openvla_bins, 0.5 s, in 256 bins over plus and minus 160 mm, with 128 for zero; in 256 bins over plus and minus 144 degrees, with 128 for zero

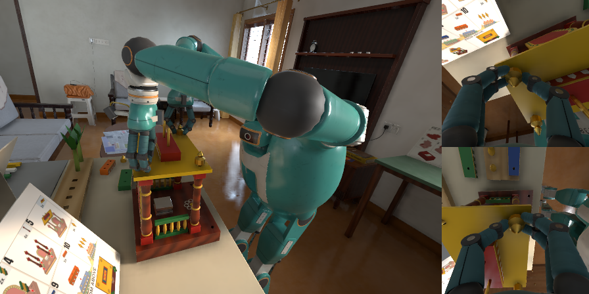R -151 -63 741, -12 91 39, 90 -6 43, 18, tips 0 -18 145, 12 17 146, -12 17 146. L -182 38 492, -12 92 38, 4 -38 92, 18, tips 0 17 145, 12 -17 146, -12 -18 146. Base. Camera 539, 12 -92 -38

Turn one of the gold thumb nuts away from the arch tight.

128 128 129 121 179 149 6 128 128 128 128 128 128 128 128 128 130 129 127 122 175 148 6 128 128 128 128 128 128 128 128 128 128 128 128
